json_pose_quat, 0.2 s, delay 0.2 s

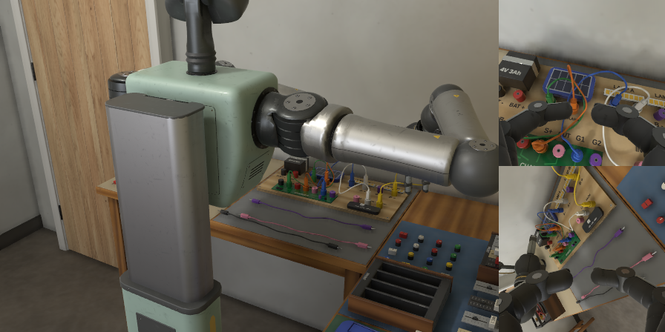R 479 -345 283, 55 44 -71, -48 -52 -70, 16, tips 0 -18 129, 23 103 129, 0 16 131, -23 98 133. L 700 -26 167, 83 15 -55, 17 -99 -1, 17, tips 0 18 129, 23 -96 135, 0 -16 131, -23 -103 129. Base. Camera -862 -695 849, 77 49 -40, 52 -85 -3
{"right": {"position": [0.479, -0.345, 0.283], "rotation": [0.334, -0.853, 0.356, -0.183], "gripper": 0.016, "thumb": [0.000, -0.018, 0.129], "index": [0.023, 0.103, 0.129], "middle": [0.000, 0.016, 0.131], "ring": [-0.023, 0.098, 0.133]}, "left": {"position": [0.700, -0.026, 0.167], "rotation": [0.043, -0.876, -0.073, -0.475], "gripper": 0.017, "thumb": [0.000, 0.018, 0.129], "index": [0.023, -0.096, 0.135], "middle": [0.000, -0.016, 0.131], "ring": [-0.023, -0.103, 0.129]}, "base": [0.000, 0.000, 0.000]}

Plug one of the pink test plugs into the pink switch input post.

{"right": {"rotation": [0.334, -0.853, 0.356, -0.184], "index": [0.023, 0.102, 0.129], "ring": [-0.023, 0.102, 0.129]}, "left": {"position": [0.690, -0.025, 0.170], "rotation": [0.044, -0.876, -0.074, -0.475], "gripper": 0.016, "thumb": [0.000, 0.017, 0.129], "index": [0.023, -0.100, 0.131], "middle": [0.000, -0.017, 0.131], "ring": [-0.023, -0.102, 0.129]}}
